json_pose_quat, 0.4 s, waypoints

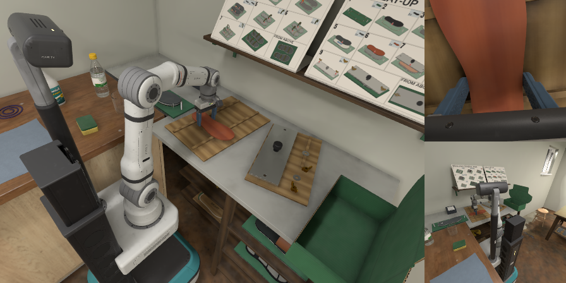R 484 67 29, 1 -1 -100, -99 15 -1, 75. Base. Camera -182 -516 711, 57 46 -68, 68 -73 8
{"arm": {"position": [0.484, 0.067, 0.029], "rotation": [0.001, -0.653, 0.757, -0.005], "gripper": 0.075}, "base": [0.000, 0.000, 0.000]}

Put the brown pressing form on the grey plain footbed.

{"arm": {"position": [0.484, 0.068, 0.040], "gripper": 0.063}}
